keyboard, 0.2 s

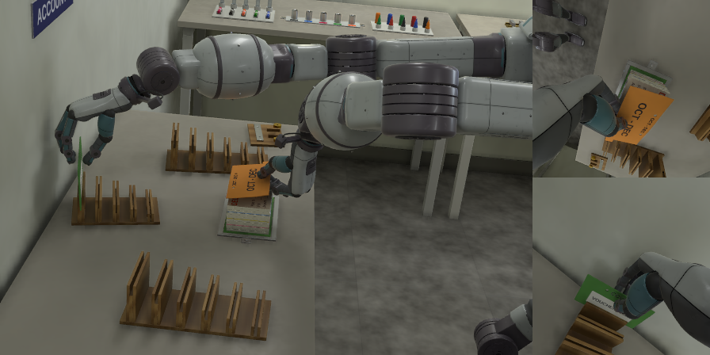R -344 765 1681, -23 97 -5, -96 -24 -16, 15, tips 22 41 153, 34 75 155, 9 76 154. L 66 807 1724, -64 43 64, -48 -87 10, 0, tips 22 -50 152, 30 -65 155, 6 -66 154. Base. Camera 907, 4 42 91, 100 -8 0

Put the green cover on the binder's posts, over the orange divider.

L> d1 f2 s2
